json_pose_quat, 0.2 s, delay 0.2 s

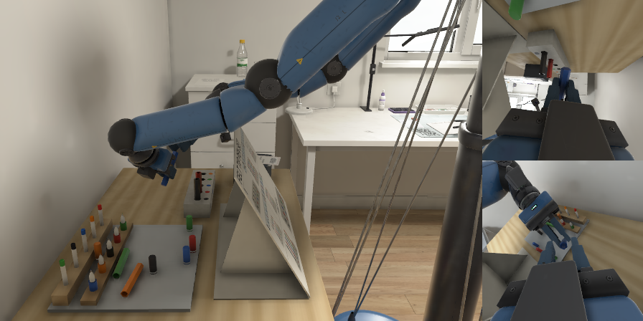R 606 209 997, 16 87 -46, 91 -31 -26, 34. L 607 265 942, 11 -75 -65, 99 8 7, 16. Base. Camera 11 1069 1345, 40 -84 -35, -90 -43 1
{"right": {"position": [0.606, 0.209, 0.997], "rotation": [0.386, -0.731, -0.442, -0.346], "gripper": 0.034}, "left": {"position": [0.607, 0.265, 0.942], "rotation": [0.328, 0.625, 0.658, -0.260], "gripper": 0.016}, "base": [0.000, 0.000, 0.000]}

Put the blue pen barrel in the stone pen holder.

{"right": {"position": [0.606, 0.227, 0.975], "rotation": [0.385, -0.732, -0.443, -0.346], "gripper": 0.000}, "left": {"position": [0.606, 0.263, 0.942], "rotation": [0.336, 0.624, 0.655, -0.263], "gripper": 0.000}}
